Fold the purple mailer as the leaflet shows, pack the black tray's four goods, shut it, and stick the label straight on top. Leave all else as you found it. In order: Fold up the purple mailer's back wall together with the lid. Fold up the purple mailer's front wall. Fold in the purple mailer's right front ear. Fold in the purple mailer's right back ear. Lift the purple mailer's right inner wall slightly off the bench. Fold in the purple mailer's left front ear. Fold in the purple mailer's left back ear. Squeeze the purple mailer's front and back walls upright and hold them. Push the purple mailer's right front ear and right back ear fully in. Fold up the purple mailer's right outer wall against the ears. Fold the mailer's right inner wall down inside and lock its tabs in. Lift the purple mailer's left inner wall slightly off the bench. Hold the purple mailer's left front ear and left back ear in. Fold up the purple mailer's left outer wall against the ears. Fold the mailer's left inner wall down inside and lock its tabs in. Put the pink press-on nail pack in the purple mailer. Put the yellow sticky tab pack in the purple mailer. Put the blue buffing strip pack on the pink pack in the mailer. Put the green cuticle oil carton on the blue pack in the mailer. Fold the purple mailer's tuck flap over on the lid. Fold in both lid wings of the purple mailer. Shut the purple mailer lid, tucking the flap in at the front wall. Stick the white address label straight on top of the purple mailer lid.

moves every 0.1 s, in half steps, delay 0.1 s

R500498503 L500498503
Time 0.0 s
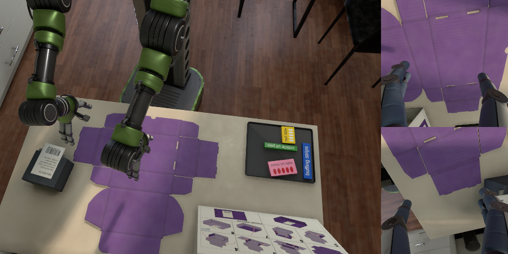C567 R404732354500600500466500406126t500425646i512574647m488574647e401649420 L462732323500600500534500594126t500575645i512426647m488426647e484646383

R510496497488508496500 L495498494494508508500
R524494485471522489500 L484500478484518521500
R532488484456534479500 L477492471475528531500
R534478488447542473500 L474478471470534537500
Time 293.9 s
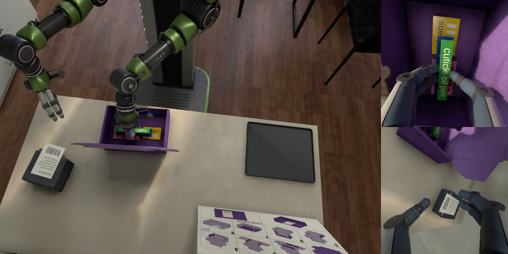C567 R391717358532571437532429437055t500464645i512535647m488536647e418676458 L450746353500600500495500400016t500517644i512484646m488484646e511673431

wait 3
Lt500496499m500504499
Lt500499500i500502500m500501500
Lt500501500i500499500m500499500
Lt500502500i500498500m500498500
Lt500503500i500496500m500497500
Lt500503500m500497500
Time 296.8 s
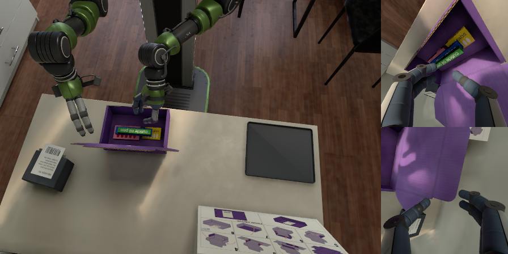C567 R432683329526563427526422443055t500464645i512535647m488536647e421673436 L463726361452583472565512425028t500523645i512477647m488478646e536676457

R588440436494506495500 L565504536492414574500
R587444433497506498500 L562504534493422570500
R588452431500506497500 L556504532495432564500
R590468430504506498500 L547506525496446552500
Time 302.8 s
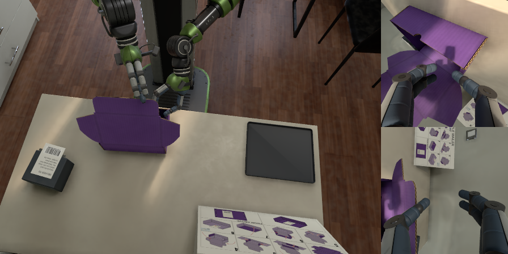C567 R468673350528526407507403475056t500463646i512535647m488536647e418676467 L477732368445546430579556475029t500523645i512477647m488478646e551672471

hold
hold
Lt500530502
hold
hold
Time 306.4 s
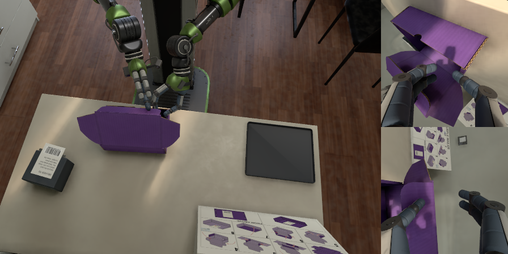C567 R468701358529505405501400495064t500455646i512535647m488536647e408673484 L477732368445545430579556474029t500524646i512477647m488478646e550672471

R498528469t500501500
R499514482t500502500
R497500508t500502500
R495486531t500501500
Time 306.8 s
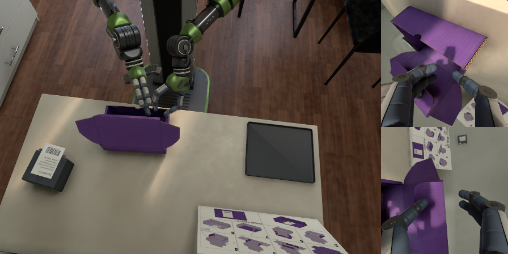C567 R467702357530504405501400496058t500460646i512535647m488536647e409674483 L477732368445546430579556474029t500524646i512477647m488478646e551672471

R486474552t500501500
R475468564t500501500
R460468570t500501500
R450472567
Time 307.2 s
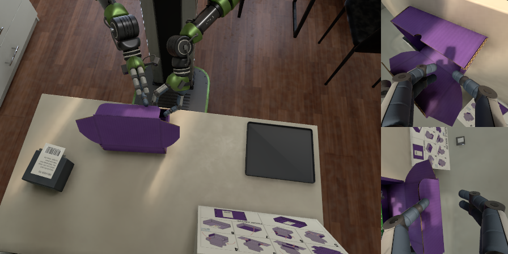C567 R463697368530504405501400496056t500462646i512535647m488536647e403671491 L477732368445546430579556474029t500524646i512477647m488478646e551672471

R460482547t500501500
R475490524
Rt500501500
hold
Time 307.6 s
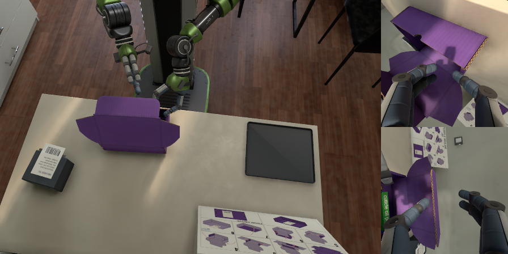C567 R459695373530504405501400496056t500463646i512535647m488536647e400667499 L477732368445546430579556474029t500524646i512477647m488478646e550672471

hold
hold
R474514498509498494500t500492500i500509500m500508500 L507510500t500537499i500492500m500491500
R450524497517496488500t500486500i500515500m500515500 L507492500t500548496i500483500m500483500
R430526488523496482500i500514500 L508470499t500556492i500476500m500476500
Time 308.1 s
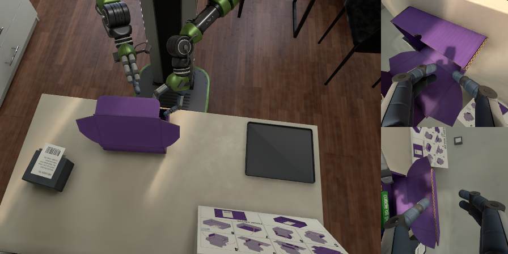C567 R457696373530506405500400494063t500459646i512539647m488539647e402667502 L477731369445546430579556475037t500528646i512474647m488474646e551671472

R423522476523494479500 L510458497t500551491i500479500m500478500
R423518466521494478500 L528460493
R423518460518492479500 L544462491502500507500t500504499i500492500
R424518461515492476500 L551480485514494521500t500486506i500499500m500501500
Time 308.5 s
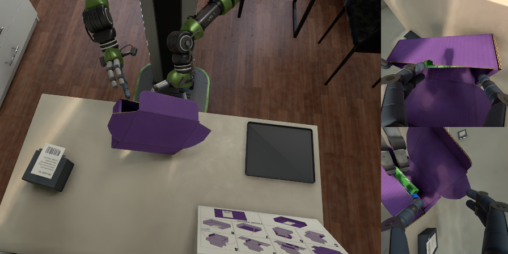C567 R445700369534515407489402481084t500449646i512550647m488550647e419668502 L480725368445547431579556476111t500580639i512452647m488451647e552670476

R423518463514490478500 L545496476530486537500t500470508i500509500m500510500
R422520464513490475500 L535506466541480553500t500463505i500518499m500519499
R420524463513492475500 L530512460543480559500t500495501i500497500m500497500
R419530468512492474500 L530514460545480563500t500499499
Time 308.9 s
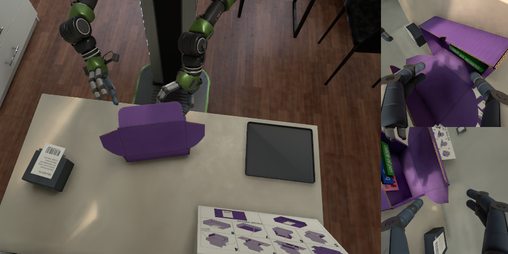C567 R433704363540518410478406472084t500449646i512550647m488550647e428672490 L487725365441547434568573492069t500548647i512461647m488462646e542671479

R421536476510492473500 L531514458544480565500t500505499i500488500
R418538489509492472500 L533514462543480567500
R418542499509494472500 L535518463542480568500
R420544503509494472500 L533522465542480568500t500507500
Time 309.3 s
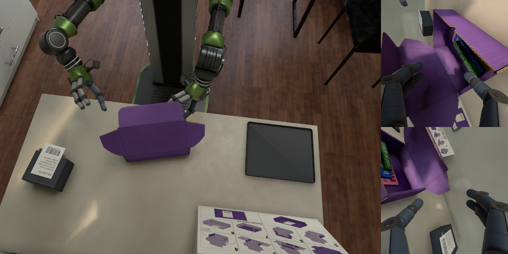C567 R421709360547516413466412466084t500449646i512550647m488550647e428675477 L492726358433540437538591518077t500544646i512450647m488450647e532673473

R424550498510492470500 L535526463540480570500t500512499m500499500
R430558490511490468500 L532530464540482570500t500516499
R437566478512488467500 L535532463538482570500t500521499
R456570462514486468500 L531536461538482570500t500525499
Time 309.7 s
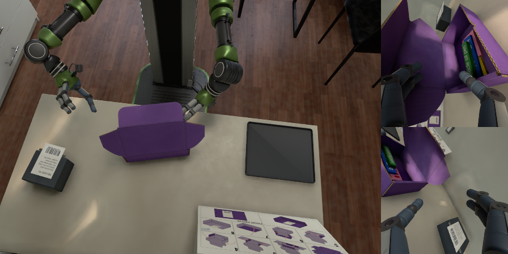C567 R409717360553512416454421460084t500449646i512550647m488550647e421676464 L497727354428529438501591542070t500537645i512450647m488450647e528676462

R475570449515484469500 L527536460536482569500t500528498
R495562444516486472500 L511534461532484564500t500531497
R505552446515486476500 L496532462529484554500t500533496
R508540456514490481500 L481528468523488542500t500534495
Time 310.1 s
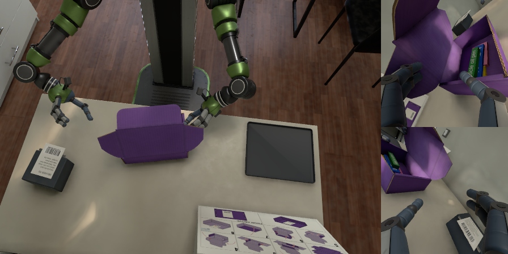C567 R405727353561508421445433450084t500449646i512550647m488550647e408674447 L502728348425515435465574558074t500541646i512450647m488450647e530677450

R508530466512492487500 L472528477517492530500t500533495
R504520478 L472526487508494519500t500532494
Lt500530494
L483524502499498502500t500529493
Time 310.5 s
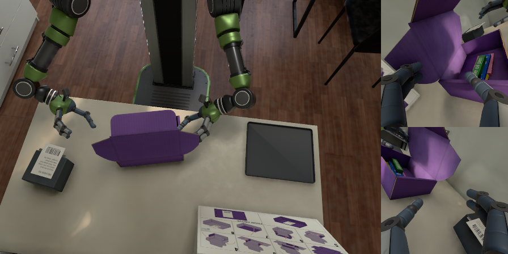C567 R406732348565507425442440444084t500449646i512550647m488550647e403672439 L500729343426508433449559563084t500551645i512450647m488450647e531676444

hold
hold
Lm500498500
hold
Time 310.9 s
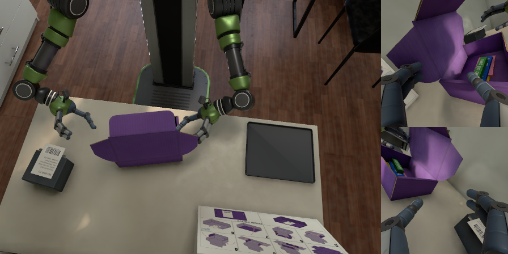C567 R406732348565508425443440444084t500449646i512550647m488550647e402672439 L500728342426508433449558563086t500553645i512450647m488450647e531676444

Lt500526494
R497500500
R498500503 Lt500525494m500498499
hold
hold
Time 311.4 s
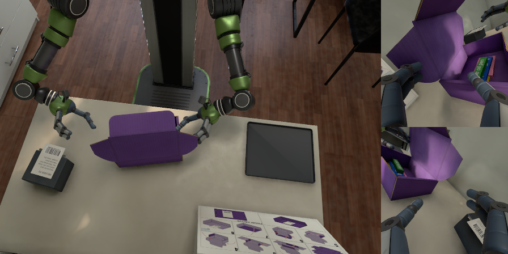C567 R406732348565508425443440444084t500449646i512550647m488550647e403672439 L500728342426508433449558564087t500553645i512450647m488450646e531676444

Lm500498500
Lt500523495
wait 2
L486508509t500523495
L486490512t500522495
R498500499 L486474522
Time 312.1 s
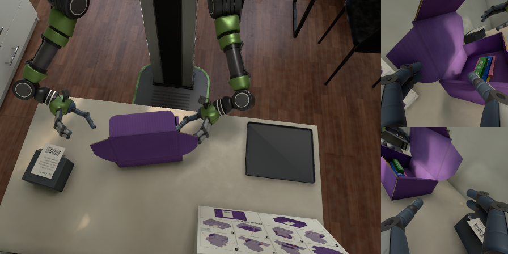C567 R406732348565508425443440444084t500449646i512550647m488550647e403672439 L499728342426508433449558563092t500559645i512450647m488449646e531677445

R501498498 L491466533t500516496
R511494488502500504500 L501466546t500507498
R525490476507498508500 L517472550t500489503m500500501
R535488463509498512500 L542486544498496499500t500481504m500501500
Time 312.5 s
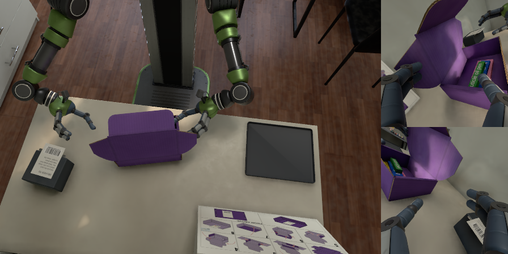C567 R408732346565511425444440442084t500449646i512550647m488550647e403672439 L500722349427508433449560562102t500568643i512450647m488448647e529677453

R539488457510498513500 L563496532500492500500t500481503
R540488453510500513500 L576506514500488500500
R540490453510500513500 L581512498500486500500
R539496451509500512500 L569522477500486500500
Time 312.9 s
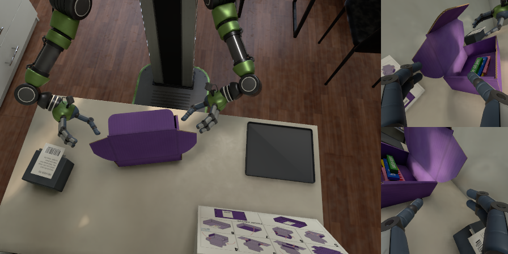C567 R413730339565519426448440439084t500449646i512550647m488550647e406672437 L510723351430508429446560560086t500553645i512450647m488450646e528676455

R536500452507500510500 L553532459500486500500
R533504455508500509500 L527540447500484500500
R529504461507500508500 L506542442498484499500
R523504469505500506500 L486534452
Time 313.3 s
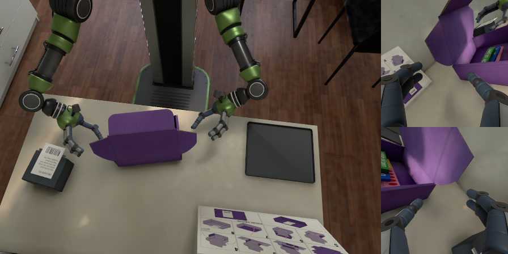C567 R419731332564526427451440436084t500449646i512550647m488550647e407671433 L516728343436508423441560555086t500552645i512450647m488450646e530677448

R517504478504500505500 L475524467500492500500
L478512483500496500500
R505500494
hold
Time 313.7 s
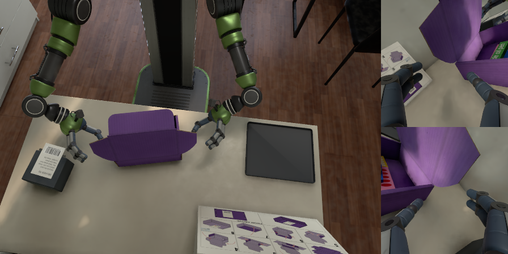C567 R421731328563528428453440435084t500449646i512550647m488550647e407670430 L513731339439508421440560553086t500552645i512450647m488450646e531677446

hold
hold
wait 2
R502498504 L502500501
hold
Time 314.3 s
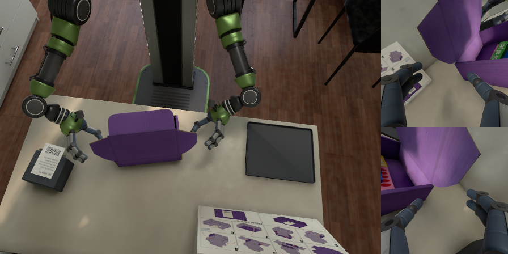C567 R421731328563528428453440435084t500449646i512550647m488550647e407670430 L513732339439508421440560553086t500552645i512450647m488450646e531677446

R502496504
hold
R500498503
hold
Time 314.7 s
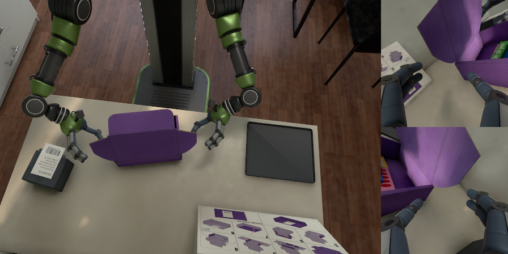C567 R421731329563528428453440435084t500449646i512550647m488550647e407670431 L513732339439508421440560553086t500552645i512450647m488450646e531677446

hold
R515500504497500500500 L482500497497498498500
R528500506495502504500 L465500494495498496500
R535500506 L458500493
R534500505 L464498495
L477498498
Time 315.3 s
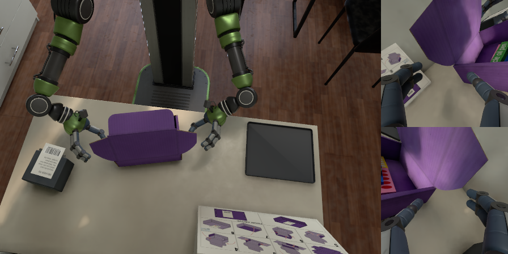C567 R425731329562528427453438437084t500449646i512550647m488550647e409671434 L507732338440507421440562551086t500552645i512450647m488450646e531677447

R512500504496502499500 L487498500497498498500
R507500510479506504500 L491500508483492490500
R507502520460512507500t500497500 L490500517467484481500
R509504529444516511500 L488502526453478475500
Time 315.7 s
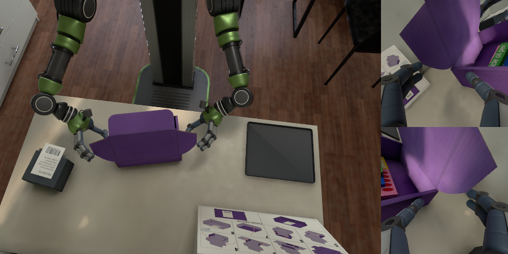C567 R426732330560522423453432444081t500452646i512551647m488550647e411673438 L506732338443505418442568545082t500549645i512450647m488450646e530677450

R508504533439516512500t500495500 L487502530449476472500
R509502529441508516500t500493499 L488500526452482467500t500505500
R511500523447496521500t500492499 L487498520459490465500t500507500
R512498517452488524500t500491499 L486494515466498462500t500508500
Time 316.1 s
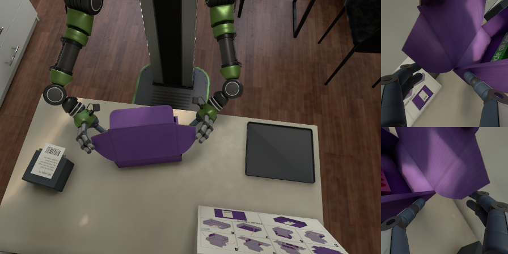C567 R427731334555501416457415471082t500451646i512551647m488550647e414675447 L504731342451492413451585519081t500548645i512449647m488450646e528676459

R515496516455484527500t500492499i500499500 L483492512469504462500t500508500
R515496516460480527500t500492499 L483492512470508463500t500509500
R516496515463476530500 L482492511475510464500
R518496513466474529500t500496500i500496500 L482494511476512465500t500509500i500501500
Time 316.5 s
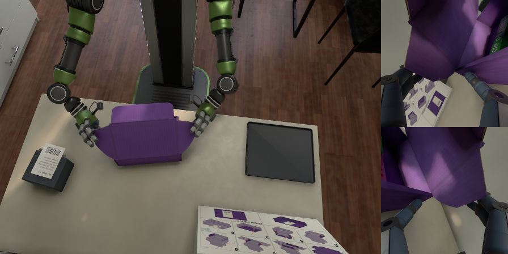C567 R428730335562492422470406486088t500447645i512553646m488550647e414675446 L503730343447489416468595507083t500549646i512449647m488450646e528676463

R517496510467472531500t500497500 L480496510479514464500t500509499
R518498509475470534500i500495501 L480498507486516462500
R520498507480468540500t500498500i500496501 L478498503492520457500
R524498505487468545500i500496501 L476498502497520453500
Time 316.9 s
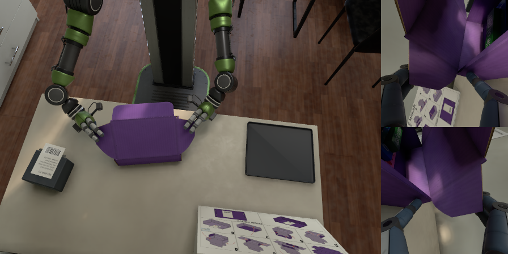C567 R430729337574492434488401498087t500447645i512551646m488550647e413674444 L500729344440492421489599499087t500553646i512449647m488450646e528675464

R524496505489468544500 L477496501500520453500
R518498503494476535500t500499501 L483498500501514466500t500503500
R508500503 L494498501t500501500i500502500
R487500500t500500501 L515500504t500499500
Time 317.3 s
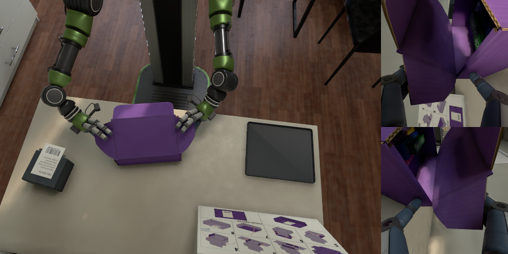C567 R433729337584507446510401504087t500446645i512549647m488550647e414674444 L497729344432507427511599498092t500558645i512449646m488450646e529675465

R464498498i500498500 L538498506t500496500
R441494496t500505500i500496500m500496500 L561494508t500495500i500502500
R429492495t500511500i500493500m500492500 L570492510t500495500
R444492495t500514500i500490500m500489500 L556492509
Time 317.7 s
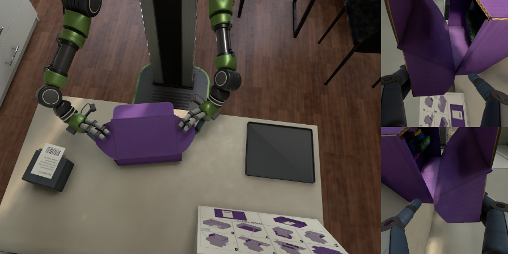C567 R428729337584509447513401504083t500448646i512548647m488549647e411673441 L503729345432508428513599499087t500554645i512450646m488450646e527675465

Rt500499500i500504500m500503500
Ri500508500 Li500500501
R496498502i500510500 Li500499500
Rt500496499i500505499
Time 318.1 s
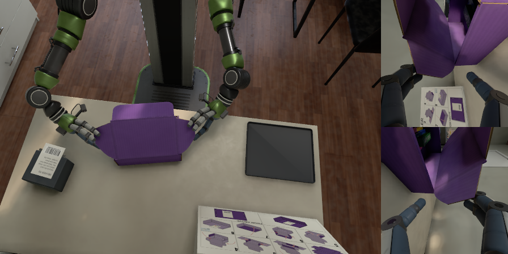C567 R422728336585509447513401504083t500450646i512551647m488549647e410673439 L508728345432508428513599499085t500552645i512449647m488450646e526675465

Ri500501500 L502498501
Ri500499500
R499498502t500497500i500501500m500503500 L502498501t500502500i500499500m500498500
R486494502500504500500t500489500i500511500m500512500 L515496504500496500500t500510500i500489500m500489500
R470490500501510498500t500489500i500513500 L532490504502492501500t500511500i500486500m500489500
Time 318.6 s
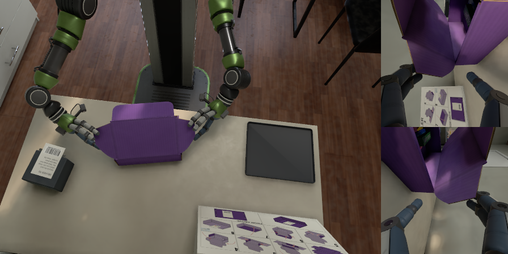C567 R422728336584509447513401504092t500445646i512555647m488554647e410673439 L509728345432508427513599499091t500554645i512446647m488447647e526675465

R455476497502518497500i500512499 L546478502502484504500i500486499m500491500
R450464490502526497500i500507499 L554464498502478504500t500504500i500493499
R458446483504536495500 L547448487502468507500i500501500
R472434477505544494500i500498500 L534434478504462508500
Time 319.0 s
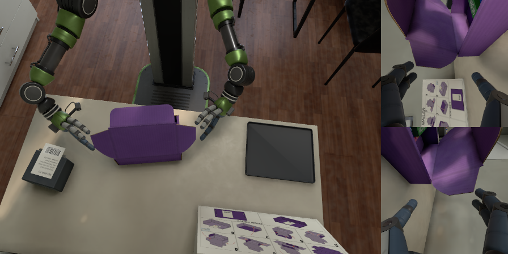C567 R414724334577508437512401501110t500437645i512567646m488562647e410674443 L516724345440508421511599501110t500563645i512434646m488438647e524675468

R490424473505550494500i500496501 L517424468504456508500
R503418470505552494500 L505418464504456508500i500502500
R513412470503550492500i500497500 L497414460504458508500
R519412472503546492500 L489414462502462507500
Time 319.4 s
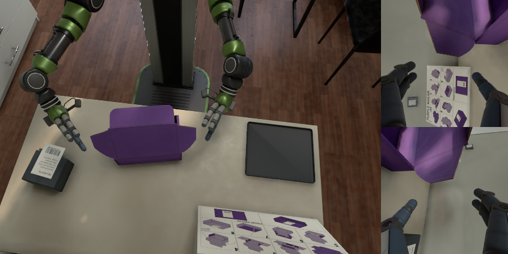C567 R413712329558509419508400495108t500437645i512563647m488562647e415676452 L519712339459508409507600506108t500563645i512438646m488438647e526674472

R523420475502536494500i500499500 L485422466502468507500
R523434479501526496500 L483434472501476506500
R517456488500516497500 L487454480500484503500
R509474494
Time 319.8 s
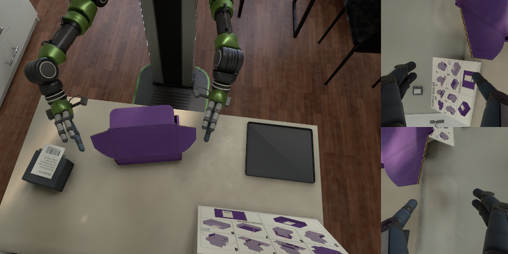C567 R416701325544509410504400493108t500437645i512562647m488562647e418676456 L517701334473509404503600508108t500563645i512438646m488438647e529674472

hold
hold
hold
hold
R520498503501502498500 L479498502
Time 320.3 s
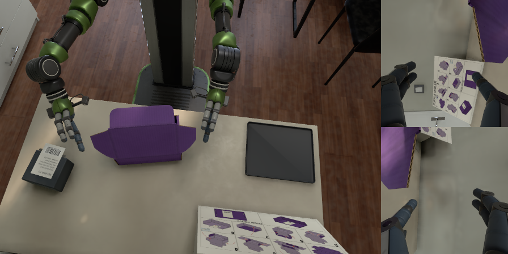C567 R416699325542508410504400493108t500437645i512562647m488562647e418676456 L516700333474509404503600508108t500563645i512438646m488438647e530674472

R539498504 L460496500500502503500
R546498505 L456496499
R539498504 L463498500
R525498503 L477498501
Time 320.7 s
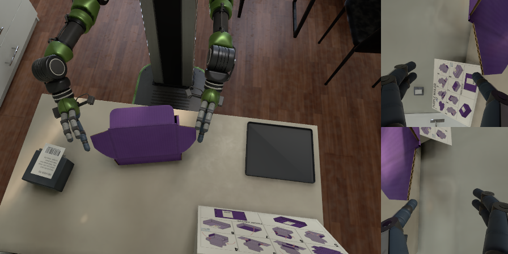C567 R423699325541508409503400492108t500437645i512562647m488562647e419676458 L510699333474509404502600509108t500563645i512438646m488438647e532674471

R512498504 L486500502
R506502509 L492502507
R505504516 L494504515
R506506522 L493506520
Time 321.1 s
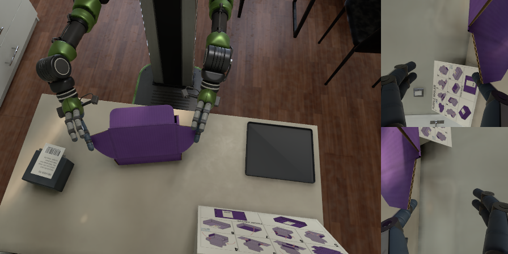C567 R424700326541508409503400492108t500437645i512562647m488562647e420677459 L508700334474509404502600509108t500563645i512438646m488438647e532674471

R508508526 L489508524
R514512535 L482512534500500500500
R521516546 L473514543
R527516547501500498500 L469514542
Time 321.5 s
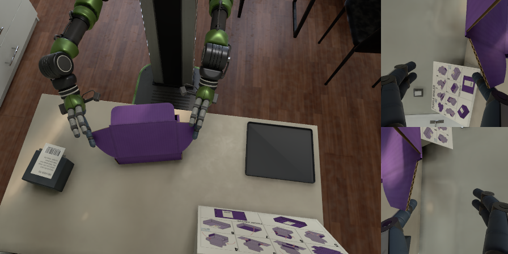C567 R425701330542509410504400492108t500437645i512562647m488562647e421677464 L506702338473509404503600509108t500563645i512438646m488438647e534673475

R531514543 L465514537
R533514537 L465512531
R533512532 L464514528
R536510529 L463512523
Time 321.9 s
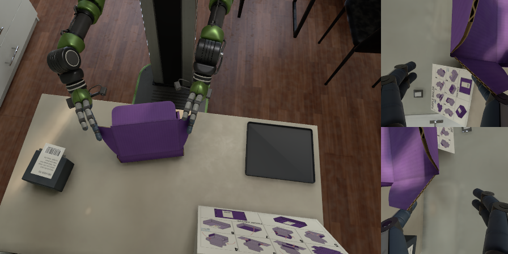C567 R429703336542509410505400492107t500437645i512562647m488562647e422676470 L501703343473509404503600509108t500563646i512438646m488438647e537672478

R538510526 L463510520
R539510524t500499500 L460510517t500501500
R539508521 L459506515
R541504515 L457504511
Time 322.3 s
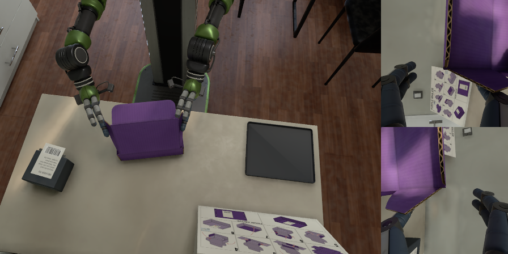C567 R435705340542509410504400492108t500437645i512562647m488562647e422676474 L495705345474509404503600509106t500561646i512438646m488438647e541672477

R543502512 L455502507t500503500
R547500507 L453500500
R546500502 L455498494t500502500
R533498499 L469498495
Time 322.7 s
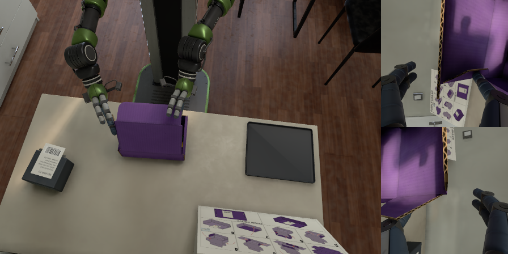C567 R441705341542509410504400492107t500437646i512562647m488562647e421676476 L489705346474509404503600509110t500565646i512438646m488438647e542673474

R514498498 L488498496t500499500
R486498499 L516498502
R460498497 L541498505t500498500
R440498497 L561498508t500499500
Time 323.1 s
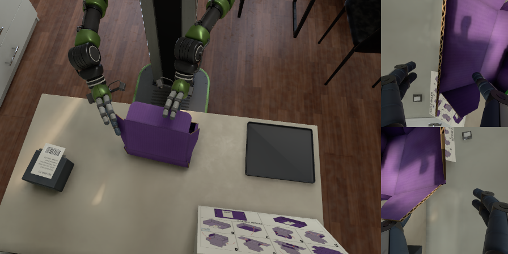C567 R441705341542509410503400492108t500437646i512562647m488562647e421676476 L489705345473509404502600509109t500564646i512438646m488438647e542673474

R428498496 L573498509
R422500497 L578500508
R425500497 L574498508
R446498499 L552498507
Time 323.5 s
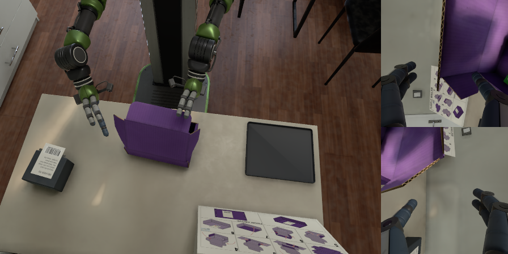C567 R429705340542509410503400492108t500437646i512562647m488562647e422676473 L501705346473509404502600509108t500563646i512438646m488438647e539671480

R468498499 L529498504
hold
hold
hold
